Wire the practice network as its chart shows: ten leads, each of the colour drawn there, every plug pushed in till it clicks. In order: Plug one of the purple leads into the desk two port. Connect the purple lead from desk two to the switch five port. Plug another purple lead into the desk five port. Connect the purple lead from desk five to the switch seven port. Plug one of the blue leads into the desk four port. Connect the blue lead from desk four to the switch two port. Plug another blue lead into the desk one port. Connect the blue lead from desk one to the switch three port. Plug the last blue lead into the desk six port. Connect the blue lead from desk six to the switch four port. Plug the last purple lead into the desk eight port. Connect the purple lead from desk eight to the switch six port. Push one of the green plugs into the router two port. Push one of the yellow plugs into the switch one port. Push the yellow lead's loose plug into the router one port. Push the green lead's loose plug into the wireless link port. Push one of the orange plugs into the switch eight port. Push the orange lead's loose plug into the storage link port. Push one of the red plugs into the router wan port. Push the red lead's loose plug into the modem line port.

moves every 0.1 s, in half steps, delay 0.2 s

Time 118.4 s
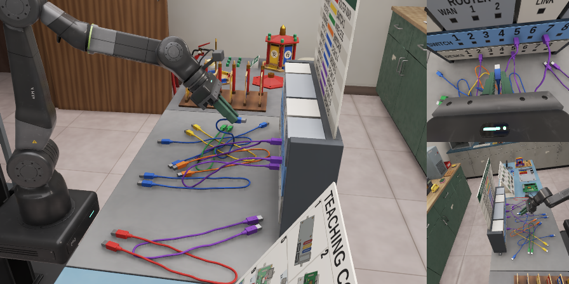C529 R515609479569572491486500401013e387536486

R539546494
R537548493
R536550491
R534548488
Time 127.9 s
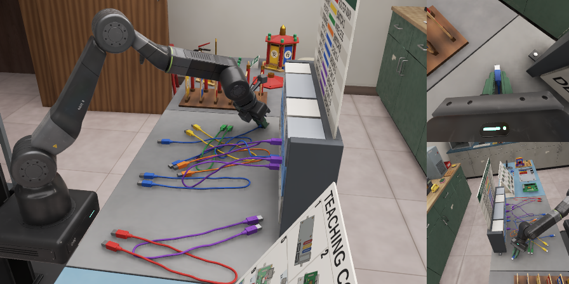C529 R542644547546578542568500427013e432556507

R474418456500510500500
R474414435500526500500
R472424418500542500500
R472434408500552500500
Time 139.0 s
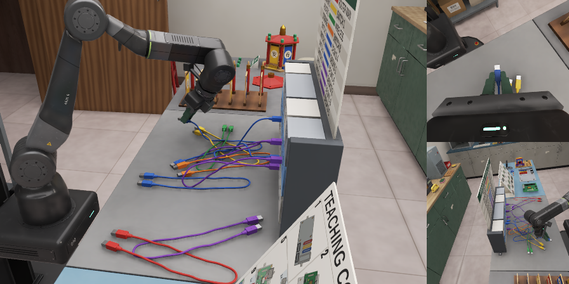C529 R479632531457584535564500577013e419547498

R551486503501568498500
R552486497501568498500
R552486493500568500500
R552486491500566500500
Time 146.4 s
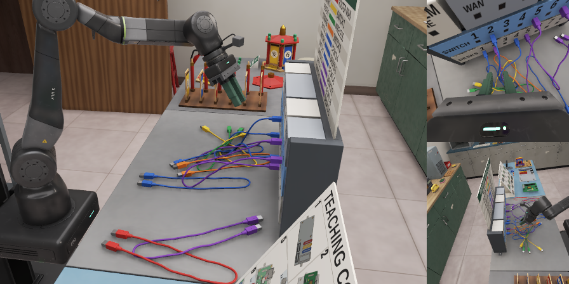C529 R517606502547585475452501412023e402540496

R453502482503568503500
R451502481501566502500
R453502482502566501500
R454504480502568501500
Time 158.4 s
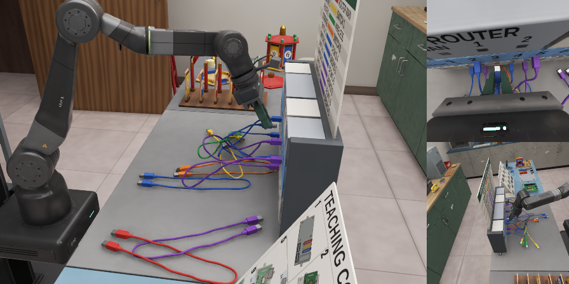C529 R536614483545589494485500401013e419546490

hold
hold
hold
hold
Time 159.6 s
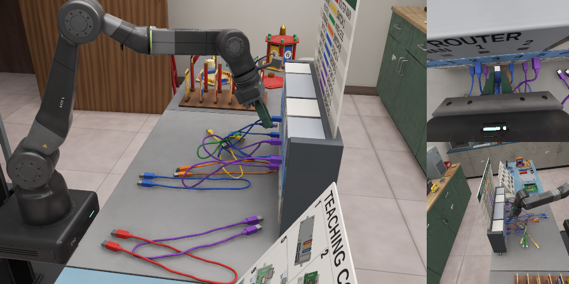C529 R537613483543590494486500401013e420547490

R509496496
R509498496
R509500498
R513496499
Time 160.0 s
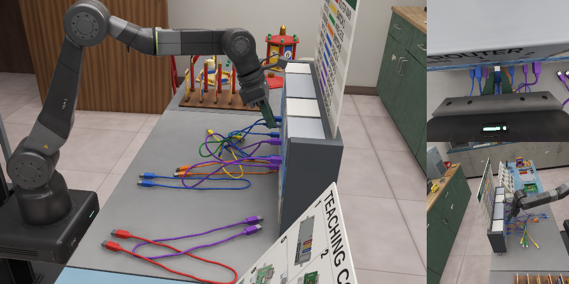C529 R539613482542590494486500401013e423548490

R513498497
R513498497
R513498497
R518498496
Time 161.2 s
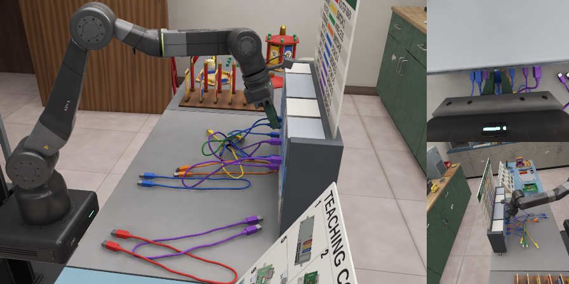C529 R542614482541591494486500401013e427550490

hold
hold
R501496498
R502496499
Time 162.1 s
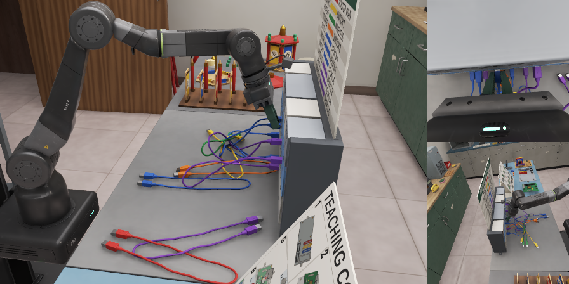C529 R542614482541591494486500401013e426550490

R519500497
R521500497
R524500496
hold
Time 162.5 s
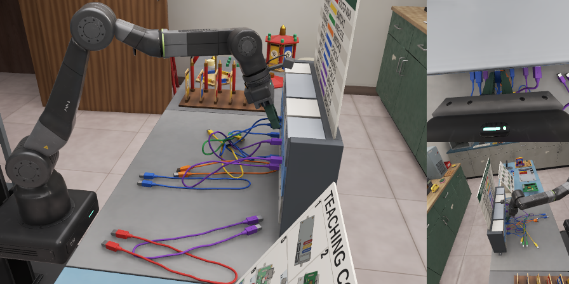C529 R542614482540591494486500401013e427551490

R519500497
R515498498
R511498499
R504498499
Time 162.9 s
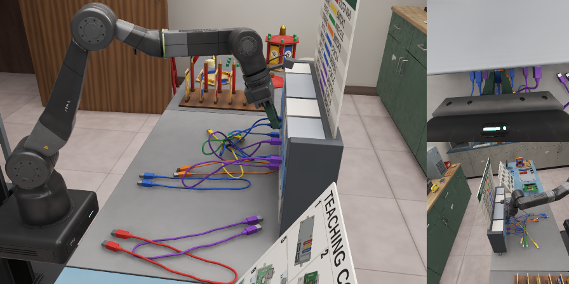C529 R542614482540591494486500401013e427551490

R498498499
R496496499
hold
R496496499
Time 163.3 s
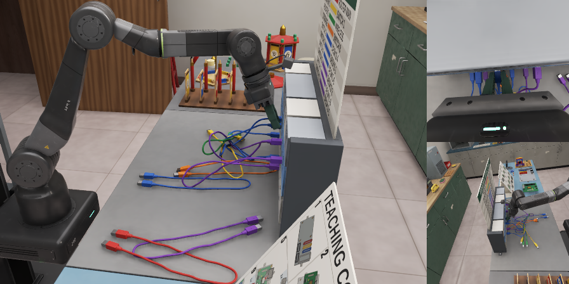C529 R542614482542591494486500401013e426550490

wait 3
R500496500502500501500
R502496499501500502500
R504498499
R507498498
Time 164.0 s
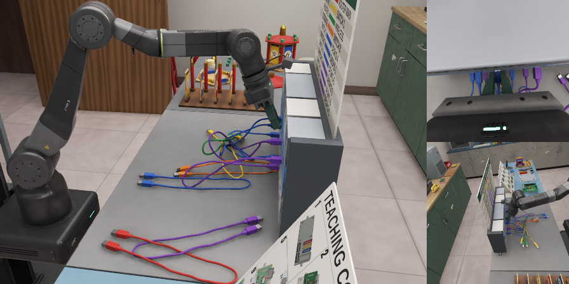C529 R542614482542591494486500401013e426550490

R511498499
R513498497
R515498498
R518500496
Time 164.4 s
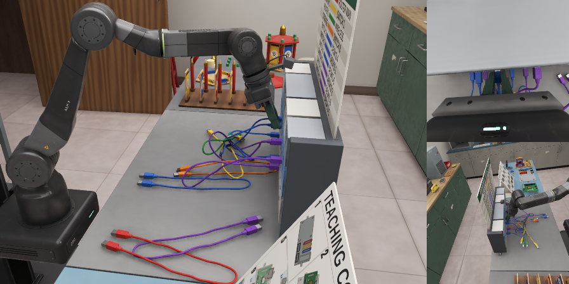C529 R542614482541591494486500401013e427550490

R521500497
R524500496
R526500496
hold
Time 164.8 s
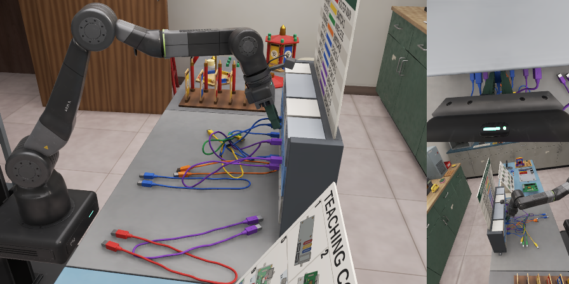C529 R542614482539592494486500401013e428551490

R524500496
R518500496
R513498497
R506498500
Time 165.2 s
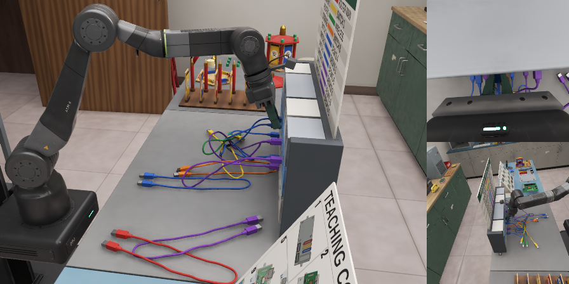C529 R542614482539592495486500401013e429551490

R502498499
R496498499
R492496500
hold
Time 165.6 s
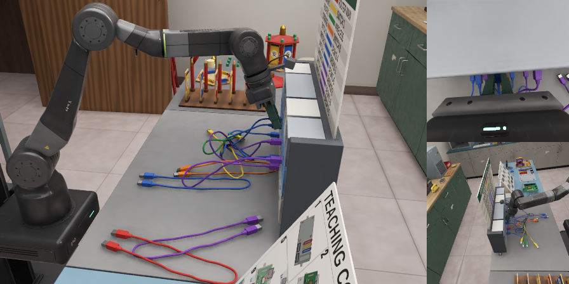C529 R543614482540591494486500401013e428551490

hold
R496496499500500500500
hold
hold
hold
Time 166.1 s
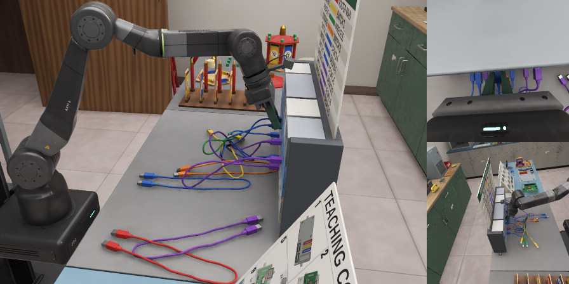C529 R543614482542591494486500401013e426550490

R498498499
hold
hold
hold
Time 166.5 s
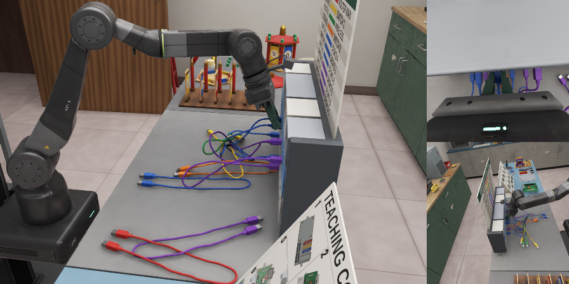C529 R543614482542591494486500401013e426550490

R496498499500500500514
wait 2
R498498499
R496496501
R485482502
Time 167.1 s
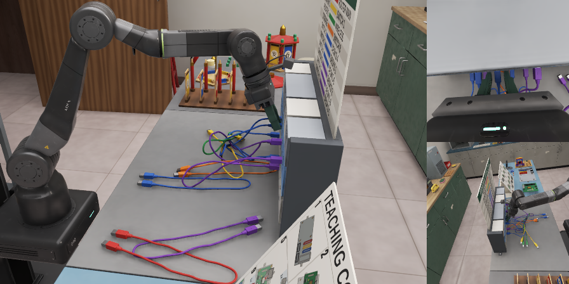C529 R542614482542591494486500401027e426550490

R468466502500502500500
R445460496500510500500
R426462491500524500500
R419478487499544498500
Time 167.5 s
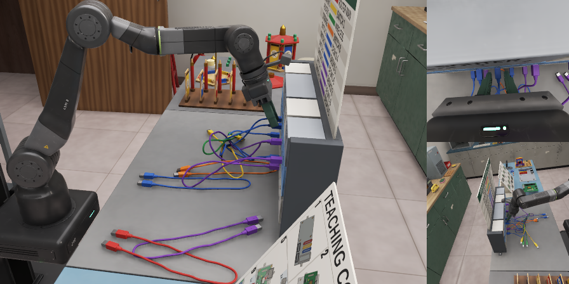C529 R540611482541591494485500401027e423548490

R422496484499562498500
R430508482499568498500
R435510481497570497500
R437510479497572497500
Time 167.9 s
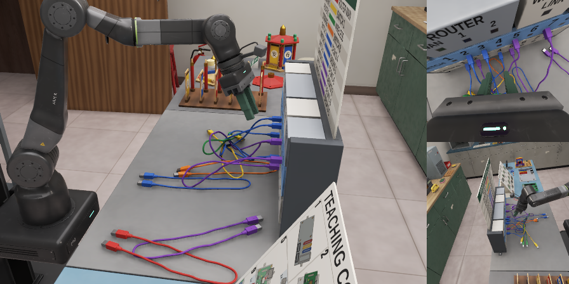C529 R524606480539590481457500410027e409542490

R439512482497572497500
R439512480496570499500
R439512480496570499500
R439512480496572499500
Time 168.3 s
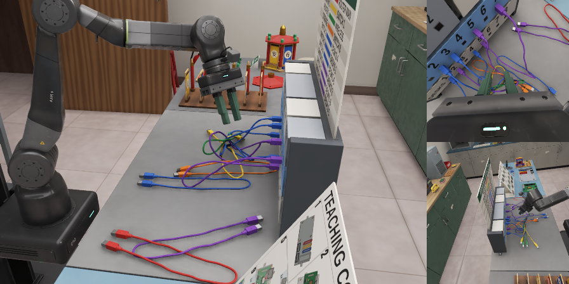C529 R510609476526589462418500443027e405541491

R441512482496572499500
R441512482496570499500
R439512480496570501500
R439512480498570501500
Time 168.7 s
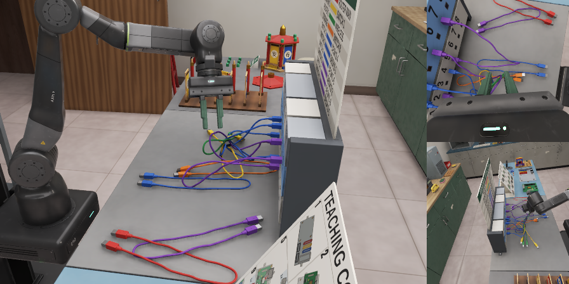C529 R498611472504587451400500492027e406541492

R439514482498570501503
R439512482497572503500
R439510480497572503500
R439510480497570503500
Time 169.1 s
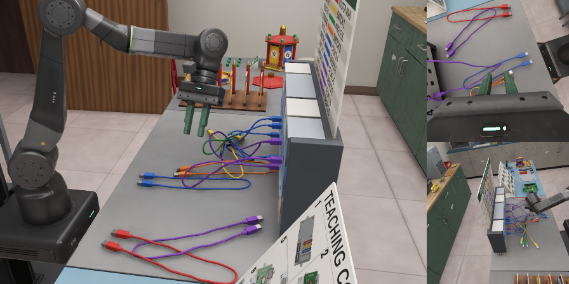C529 R485614468478586454409500543027e409542491

R439514482497570503500
R435526481497568503500
R431540478499564504500
R435562479499548504500
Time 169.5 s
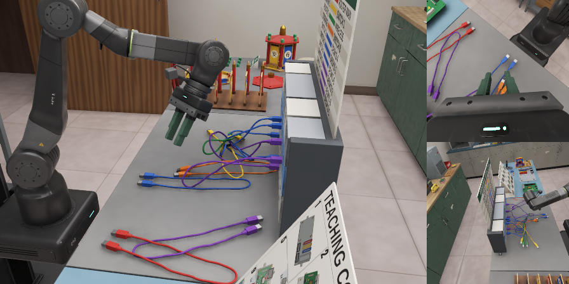C529 R472617464456585470443499582030e410542488

R446578484499530502500
R467570491500514500500
R485548496
R496524501
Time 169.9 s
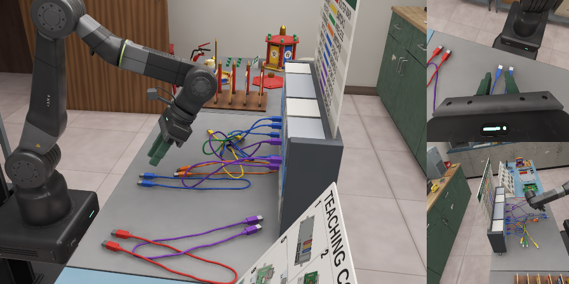C529 R459630459446583487476499597030e409542483

R498508501
R500500500
hold
hold
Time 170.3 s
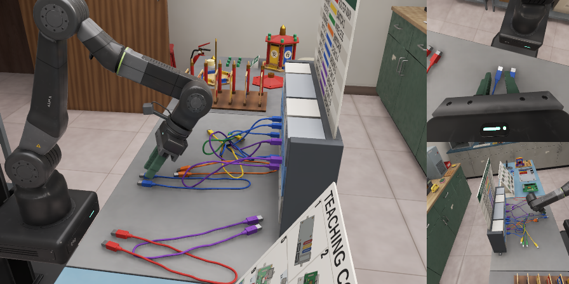C529 R457637459446583489478499598030e411542483

hold
R494510498500502500500
R492522498500504500500
R490532497500506500500
R492534498499506498500
R494526498499504498500
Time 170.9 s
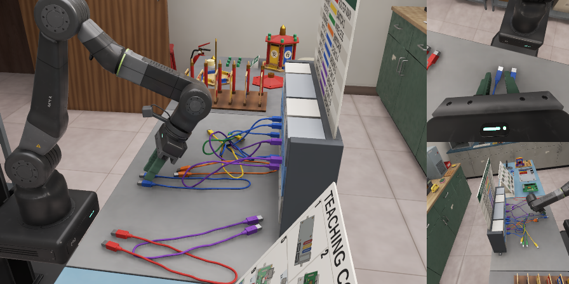C529 R457640459445583490480499598030e413543482

R496516499500502500470
R498508499
hold
hold
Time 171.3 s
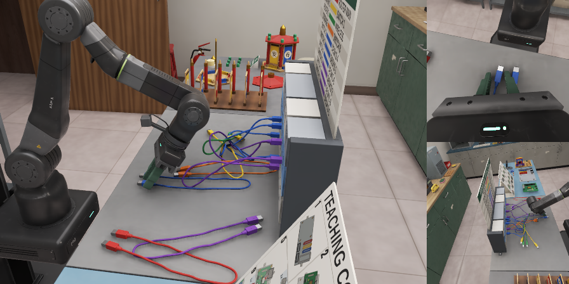C529 R456645458445583491483500599030e414544482

R498500501
hold
R498498499
R504482501
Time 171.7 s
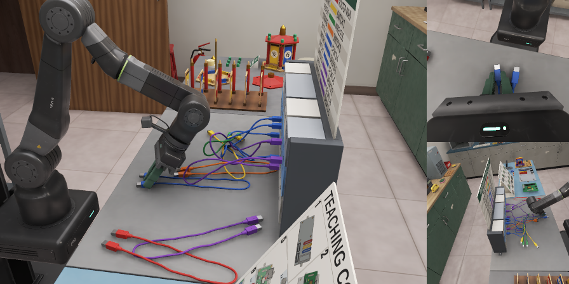C529 R456645458445583491483500598013e414544482

R510460503
R520432503
R531410500500496500500
R535406499500476500500
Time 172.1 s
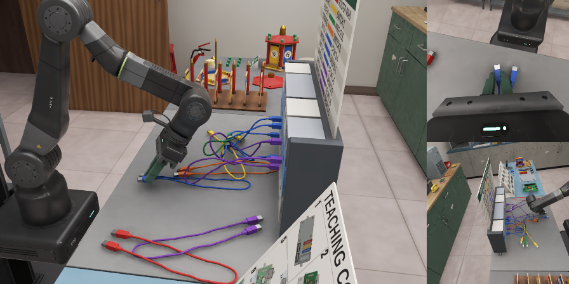C529 R458640459445583491483500598013e413543482

R535414499500454500500
R533436498500438500500
R530460497500430500500
R528478497500428500500
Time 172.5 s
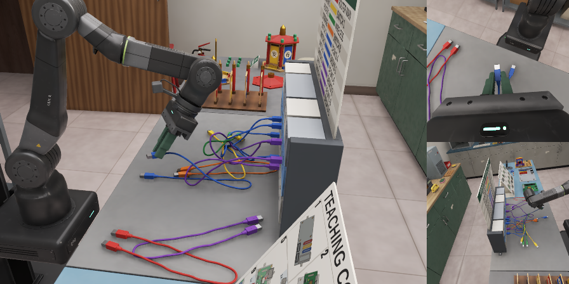C529 R465621458449584479461500592013e410542484

R528486497500430500500
R528490497501430498500
R528492497501430498500
R528490497501430498500
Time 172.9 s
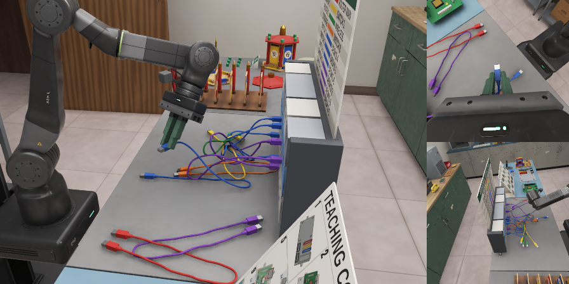C529 R472617458466584456420499560013e405540487

R530488495500430500500
R530486495500430500500
R530484495501430498500
R530482495501430498500
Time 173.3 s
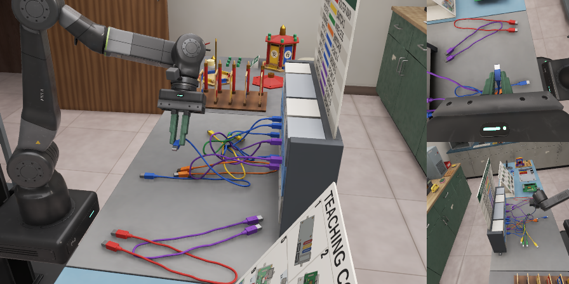C529 R478614457493584446401499512013e397538488

R532480496500430500500
R532478496500430500500
R530478495501430498500
R530478495501428498500
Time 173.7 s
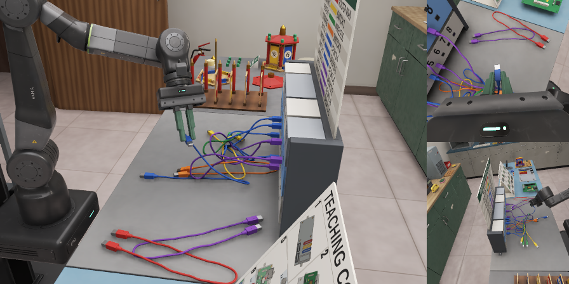C529 R486610456524584451411500455013e384536485

R532476496500428500500
R532476496500430500500
R532476496500432500500
R535476495500436500500
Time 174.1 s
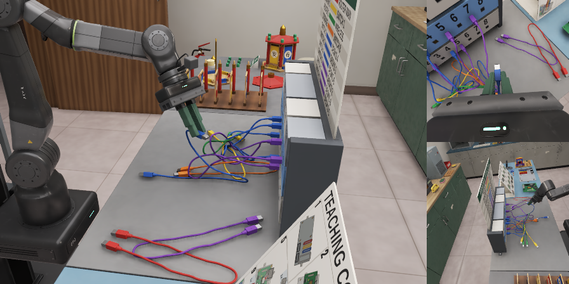C529 R493605455546584470445500417013e378535484

R538476496500442500500
R536476495500460500500
R530480495498478499500
R515488498498490499500
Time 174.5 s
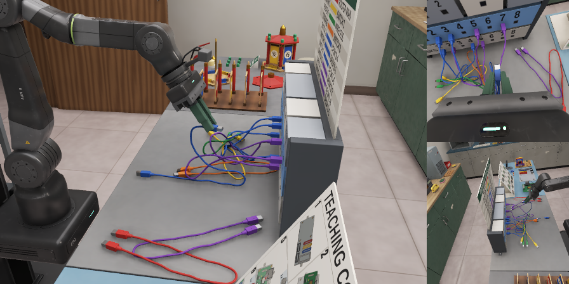C529 R501600454554584491482501402013e381535483

hold
hold
hold
R515502498
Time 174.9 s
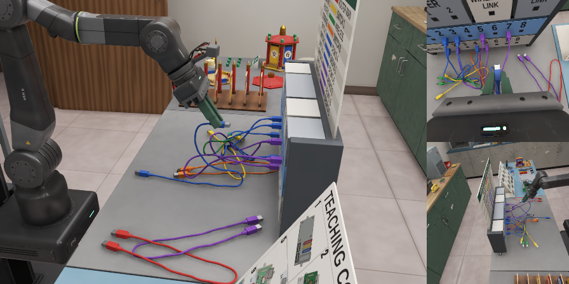C529 R503599454554584492486500401013e383536482

R532508496
R549516494
R556520492
R558528492500500500500
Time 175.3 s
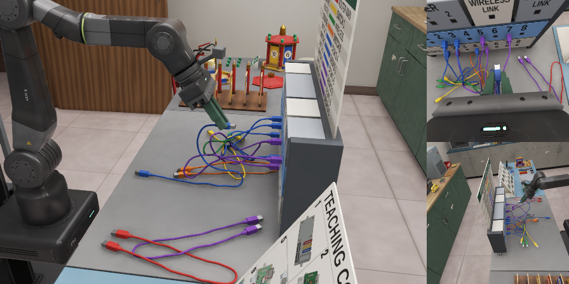C529 R508600453554584492486500401013e387536482

R554534491
R545542493
R535550495
R523558498
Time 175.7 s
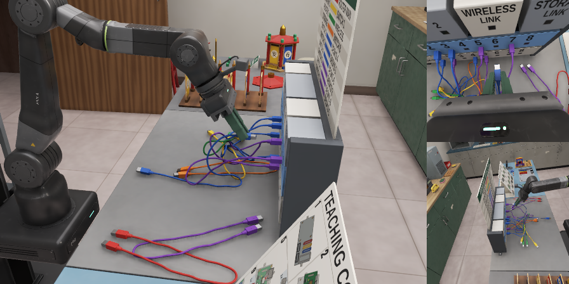C529 R520607452554584492486500401013e399539481

R515562498
R513562499500500500500
R513560497
R517554498
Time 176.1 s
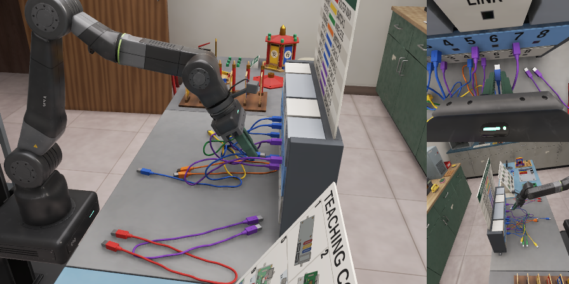C529 R525620451554584492486500401013e408541480

R519544497
R521528497
R519514497
R511504499
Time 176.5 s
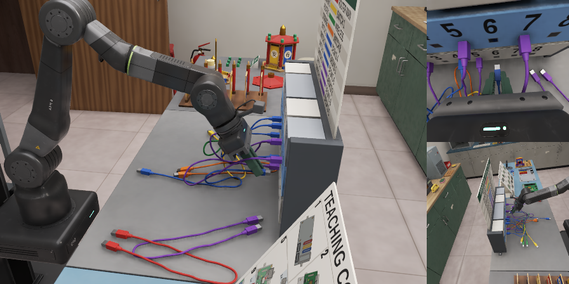C529 R530631450554584492486500401013e417545479

R502500499
hold
hold
hold
R504498501
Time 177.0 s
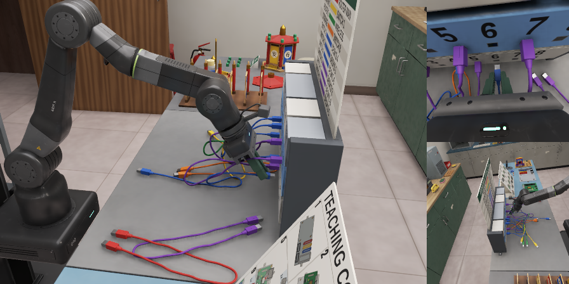C529 R532632450554584492486500401013e419546479

R508498500
R508498500
R509498498
R509498498
R511498499
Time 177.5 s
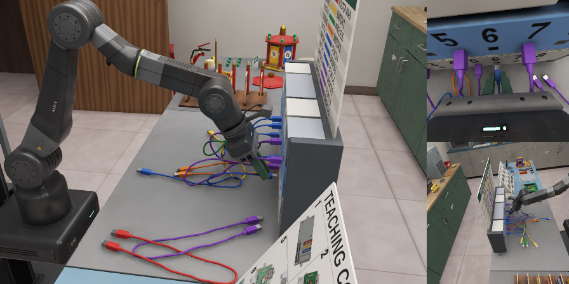C529 R533632450554584492486500401013e420546479

R511498499
R513498497
R511498499
R511498499
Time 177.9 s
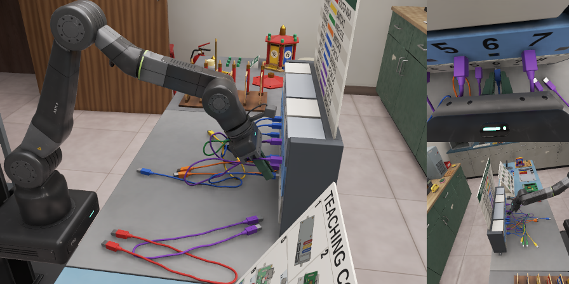C529 R535632450553584492486500401013e422547478

R511498499
R513500497
R513500497
R513500497
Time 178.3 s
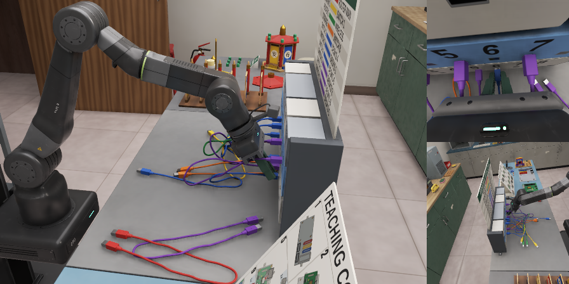C529 R536632449553585493486500401013e423548478

R513500497
R515500498
R517500498
R519500497
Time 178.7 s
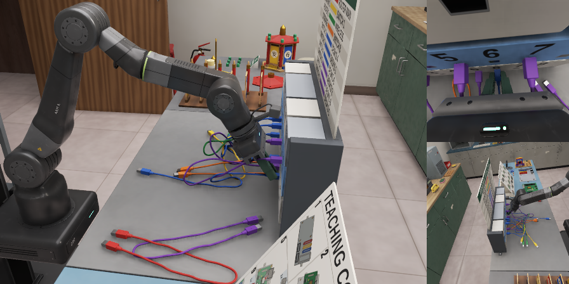C529 R537632449553585493486500401013e424549478

hold
R515500498
R511500499
R506498500
R502498501
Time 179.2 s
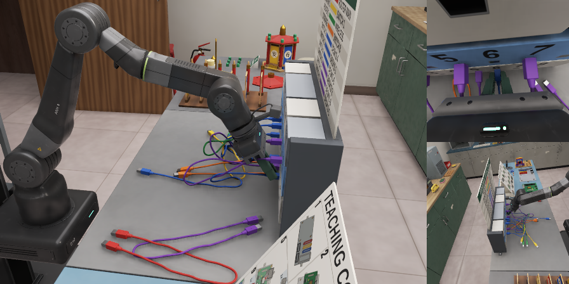C529 R537632449552585493486500401013e424549478

R498498499
R496498501
hold
hold
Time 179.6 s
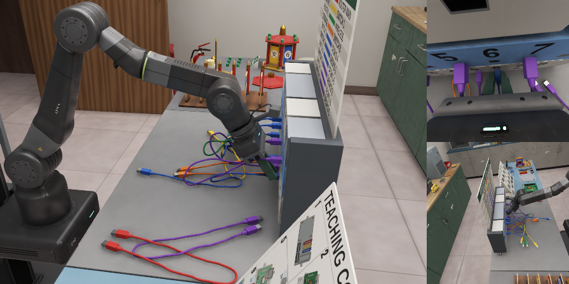C529 R537632449553584492486500401013e423548478

R496498501500500500514
hold
hold
hold
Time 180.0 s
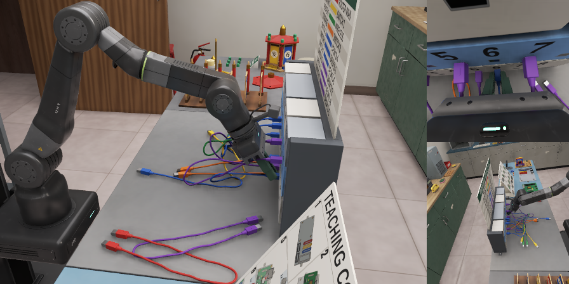C529 R537632449554584492486500401013e423548478

R496492501
R487480501
R472460503
R455438507
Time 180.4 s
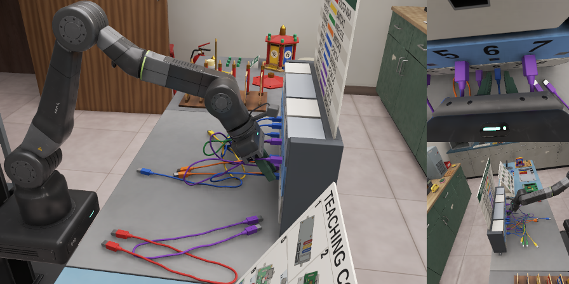C529 R536630449554584492486500401027e421547479

R439422511
R428418514
R421428517500490500500
R419448518499466502500
